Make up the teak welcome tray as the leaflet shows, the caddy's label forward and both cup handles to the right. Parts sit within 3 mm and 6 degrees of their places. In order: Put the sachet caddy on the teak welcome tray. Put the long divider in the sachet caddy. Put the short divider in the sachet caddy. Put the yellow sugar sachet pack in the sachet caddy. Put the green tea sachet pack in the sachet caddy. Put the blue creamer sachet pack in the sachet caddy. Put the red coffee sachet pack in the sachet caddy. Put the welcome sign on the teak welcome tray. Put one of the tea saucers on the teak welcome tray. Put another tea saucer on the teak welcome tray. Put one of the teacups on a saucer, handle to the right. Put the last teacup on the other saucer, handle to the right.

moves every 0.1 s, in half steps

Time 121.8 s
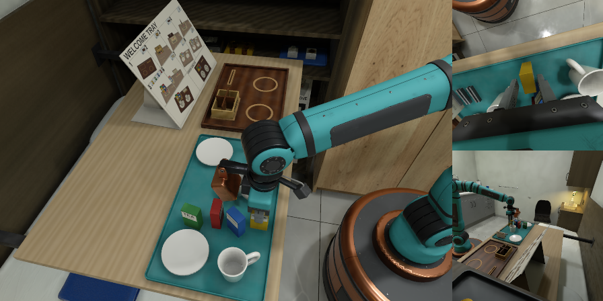C549 R516667345500600500478500402039

hold
hold
R502498502500500500497
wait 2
R502498502500500500497
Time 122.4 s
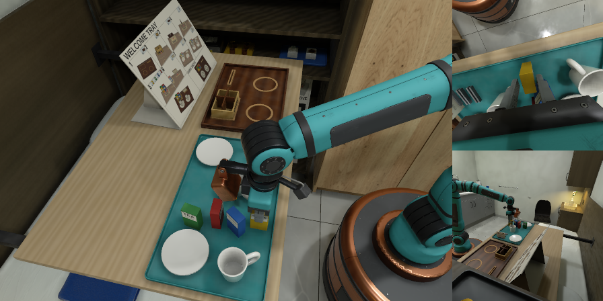C549 R516667345500600500478500402036

hold
R502498502500500500497
hold
R502496500500500500497
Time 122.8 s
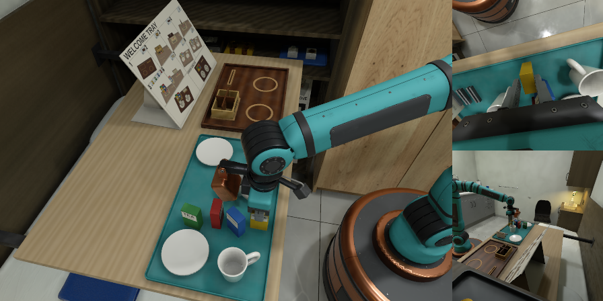C549 R516667345500600500478500402030

hold
R502496500500500500497
R502498502
R502498502498500500497
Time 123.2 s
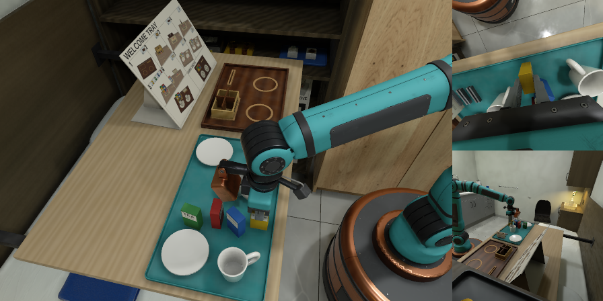C549 R516667345500600500478500402024

hold
hold
R502490502500500500500
R502474502
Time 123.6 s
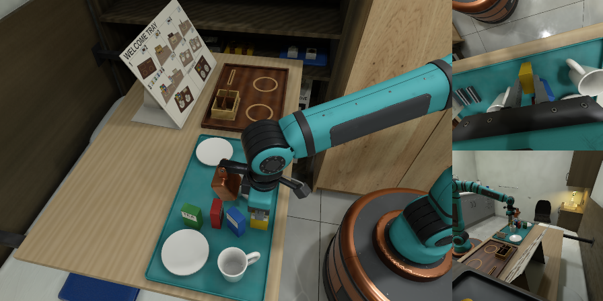C549 R516667345500600500478500402023

R501450504500502500500
R500426510500504500500
R495410534500514500500
R491404566500526500500
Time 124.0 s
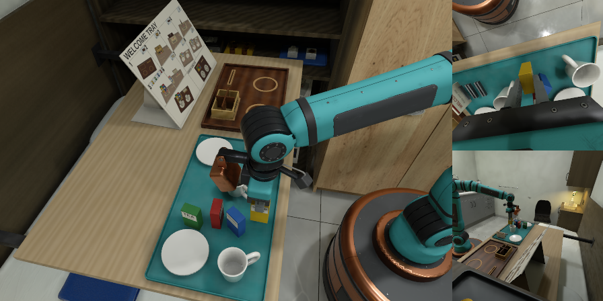C549 R516659346500600500476500403023

R484414601500540500500
R479430625500550500500
R476450640500558500500
R476466648502562499500
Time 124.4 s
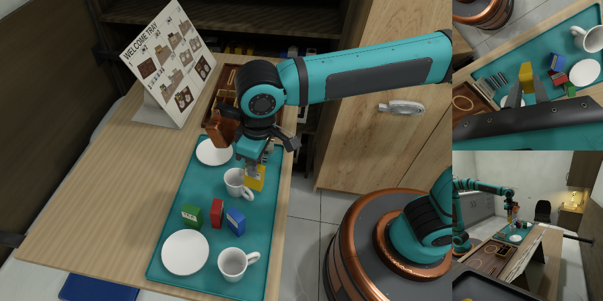C549 R512645365500600499452499412023

R476476652502562499500
R475484654503562501500
R473492655501564502500
R474496655501564501500
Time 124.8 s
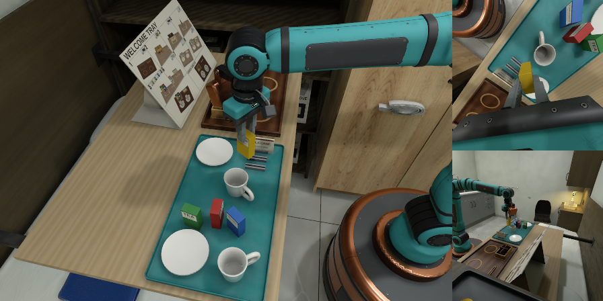C549 R508642386500600499428500431023

R475498656503564500500
R477498656503564500500
R475500655503564499500
R474500656502564501500
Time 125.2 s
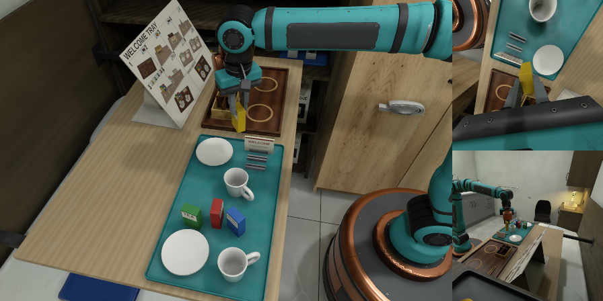C549 R503642414500600500406500465023

R473502654500564500500
R473502654500564500500
R474510648502560500500
R478520637502556500500
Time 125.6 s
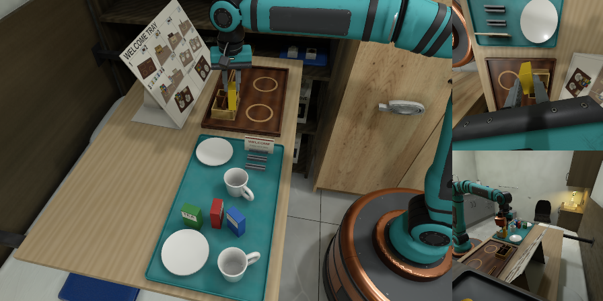C549 R499642436500600499400500496023

R484532606502544500500
R489540567502528500500
R494536531
hold
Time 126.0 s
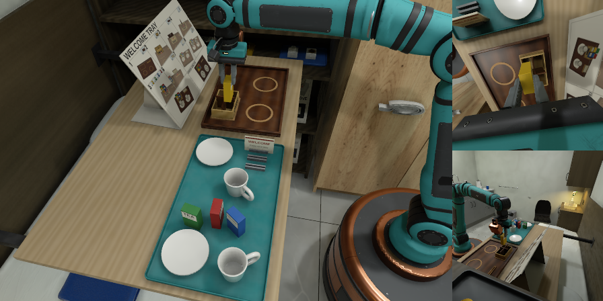C549 R496649453500600500402500520023

R502508502
hold
hold
hold
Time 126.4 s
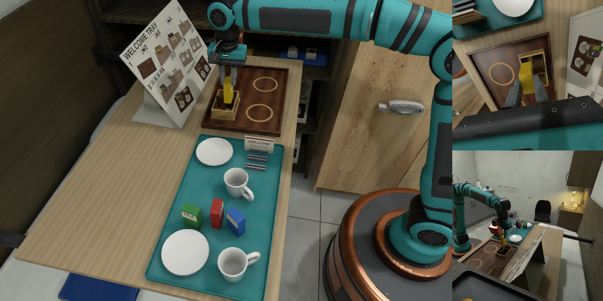C549 R497650454500600500402500520023

hold
hold
R499496496
R499496494
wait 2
